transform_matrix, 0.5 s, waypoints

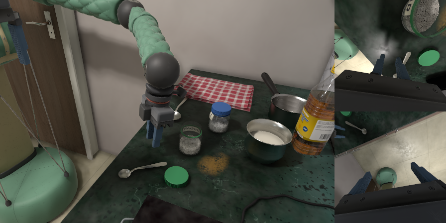R 769 -278 315, 0 0 -100, 0 -100 0, 110. L 944 -25 49, -7 -10 -99, 83 -55 0, 31. Camera 1224 -464 480, -40 74 -54, 87 49 3
right matrix: 1.000 -0.001 -0.002 0.769 -0.001 -1.000 0.000 -0.278 -0.002 0.000 -1.000 0.315; gripper: 0.110
left matrix: 0.548 0.834 -0.066 0.944 0.828 -0.552 -0.100 -0.025 -0.120 0.000 -0.993 0.049; gripper: 0.031

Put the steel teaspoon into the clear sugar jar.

right matrix: 1.000 0.000 -0.001 0.769 0.000 -1.000 0.000 -0.278 -0.001 0.000 -1.000 0.314
left matrix: 0.595 0.787 -0.159 0.980 0.761 -0.616 -0.202 -0.076 -0.257 -0.001 -0.966 0.027; gripper: 0.030
